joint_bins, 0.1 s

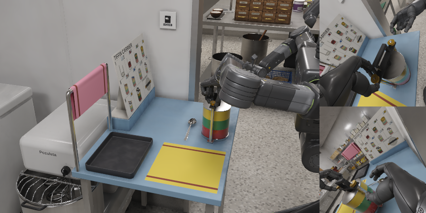R joints 15 93 -48 132 -110 -18 -100, 363 -198 988, 13 97 -21, 99 -13 0, 40, tips 15 20 124, 24 75 125, 6 74 125, -10 41 66, -21 39 59. L joints 115 38 -103 125 77 -54 50, 393 29 1020, 0 0 -100, -71 70 0, 24, tips 15 -25 124, 23 -65 126, 7 -65 126, -10 -42 56, -22 -41 51. Torso joints 279. Base. Camera 234 1314 1642, 26 -85 -45, -96 -29 0

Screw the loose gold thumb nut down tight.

128 128 128 128 128 128 128 106 128 128 128 128 128 128 128 128 128 128 128 128 128 128 128 128 128 128 128 128 128 128 78 128 127 128 128 128 128 128 128 128 128 128 128 128 128 128 128 128 128 128
